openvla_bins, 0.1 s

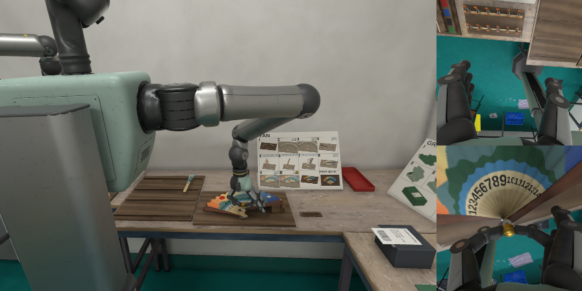R 105 252 995, 12 94 31, 94 -1 -34, 14, tips 0 -18 129, 23 78 145, 0 14 130, -23 85 142. L -647 -97 1021, 5 94 33, 99 -2 -11, 126, tips 0 76 145, 23 -74 147, 0 -74 147, -23 -74 147. Base. Camera 632, -5 -94 -33

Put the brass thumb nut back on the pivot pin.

128 129 129 128 128 128 0 128 128 128 128 128 128 128 128 128 128 128 128 128 128 128 128 128 128 255 128 128 128 128 128 128 128 128 128 128 128 128 128 128 128
